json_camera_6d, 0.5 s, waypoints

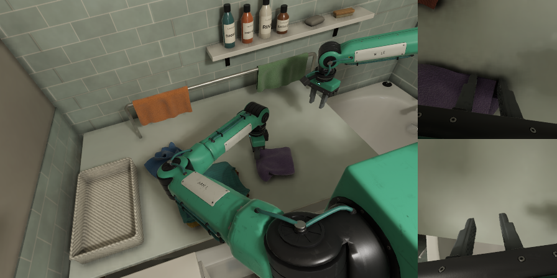R 436 -148 967, 13 66 74, -59 -55 59, 36. L 197 58 999, 14 72 68, -5 -68 73, 31. Base. Camera 820, -13 -66 -74
{"right": {"position": [0.436, -0.148, 0.967], "rotation": [-0.798, 0.514, -0.314, -0.588, -0.553, 0.590], "gripper": 0.036}, "left": {"position": [0.197, 0.058, 0.999], "rotation": [-0.990, 0.132, 0.058, -0.049, -0.684, 0.727], "gripper": 0.031}, "base": [0.000, 0.000, 0.000]}

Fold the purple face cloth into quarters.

{"right": {"position": [0.436, -0.148, 0.967], "rotation": [-0.798, 0.514, -0.314, -0.588, -0.553, 0.590], "gripper": 0.036}, "left": {"position": [0.198, 0.065, 0.996], "rotation": [-0.990, 0.130, 0.056, -0.049, -0.689, 0.723], "gripper": 0.018}, "base": [0.000, 0.000, 0.000]}
